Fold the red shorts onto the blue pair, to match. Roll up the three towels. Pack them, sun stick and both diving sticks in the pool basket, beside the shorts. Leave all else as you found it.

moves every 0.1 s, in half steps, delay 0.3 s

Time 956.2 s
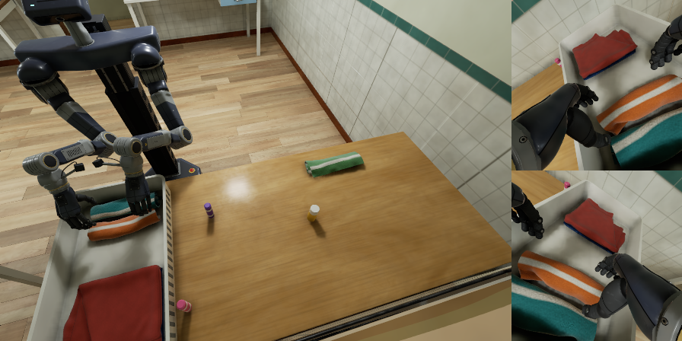C553 R343699349514598516526512404075t515502624i521591625m504592626r487592622l473590609e331688429 L384698360480598507474488596074t515498624i521409625m504409625r488408622l472407608e412691442

B499541500
B499545500
B499548500
B498552500
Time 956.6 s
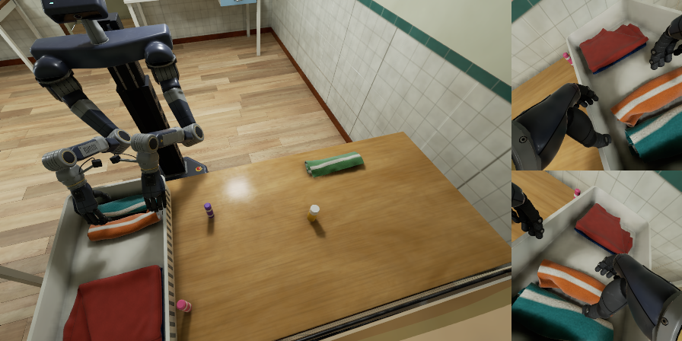C553 R358699353514598516526512404075t515502624i521591625m504592626r487592622l473590609e347688434 L399698364480598507474488596074t515498624i521409625m504409625r488408622l472407608e427691447

B498555501
B498558501
B498560500
B498562500
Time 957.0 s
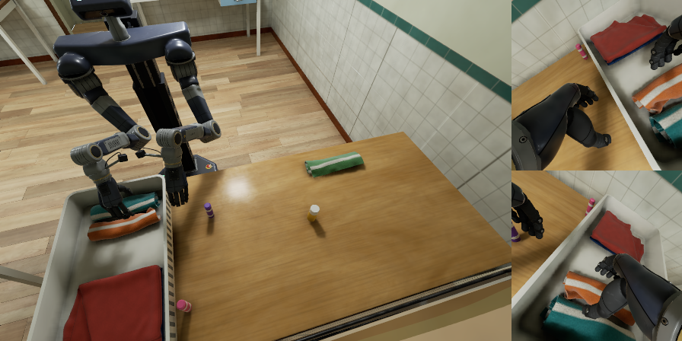C553 R379699360514598516526512404075t515502624i521591625m504592626r487592622l473590609e369688441 L420699371480598507474488596074t515498624i521409625m504409625r488408622l472407608e449691453

B498564500
B498567500
B498568500
B498569500
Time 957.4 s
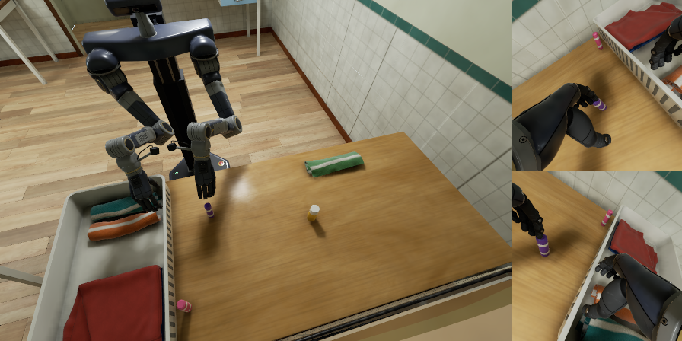C553 R406699368513598516526512404075t515502624i521591625m504592626r487592622l473590609e395688449 L447698379480598507474488596074t515498624i521409625m504409625r488408622l472407608e476691462

B498570500
B498571500
B498571500
B498571500
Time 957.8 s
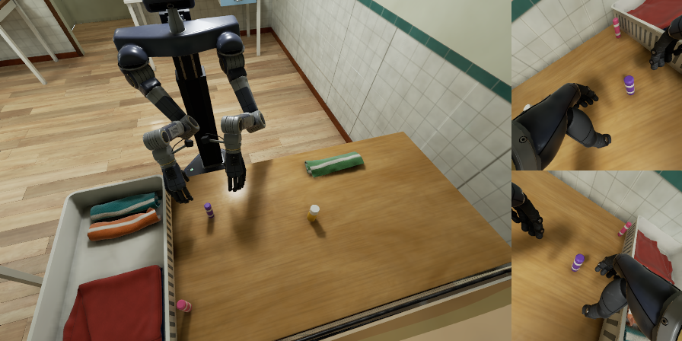C553 R435699377513598516526512404075t515502624i521591625m504592626r487592622l473590609e425688458 L476698388480598507474488596074t515498624i521409625m504409625r488408622l472407608e505691471

B498571500
B498571501
B498570501
B498568500
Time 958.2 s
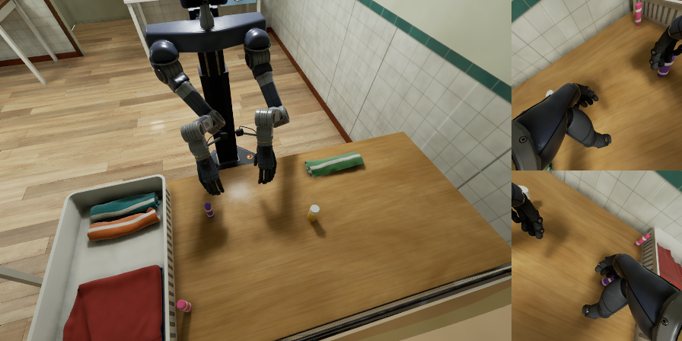C553 R465699386513598516526512404075t515502624i521591625m504592626r487592622l473590609e455688467 L507698397480598507474488596074t515498624i521409625m504409625r488408622l472407608e536691480

B498567500
B498565500
B498563500
B498561500
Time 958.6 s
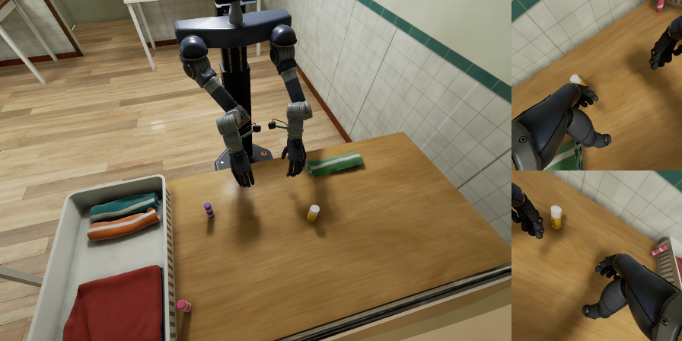C553 R496699395513598516527512404075t515502624i521591625m504592626r487592622l473590609e485688476 L537698407480598507473488596074t515498624i521409625m504409625r488408622l472407608e565691489

B498559500
B498556500
B498552500
B498549500
